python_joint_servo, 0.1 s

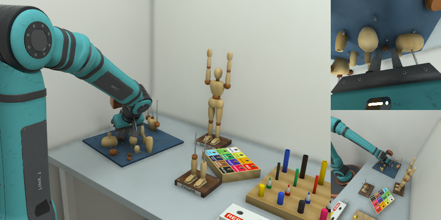R joints -17 -1 125 43 45 -86, 589 277 35, 15 55 -82, -97 26 0, 27. Camera -200 -627 577, 71 61 -34, 66 -75 2
arm.servo_j([-0.301, -0.019, 2.176, 0.756, 0.780, -1.503])
arm.gripper.move(0.027)

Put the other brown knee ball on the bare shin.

arm.servo_j([-0.301, -0.013, 2.184, 0.766, 0.770, -1.516])
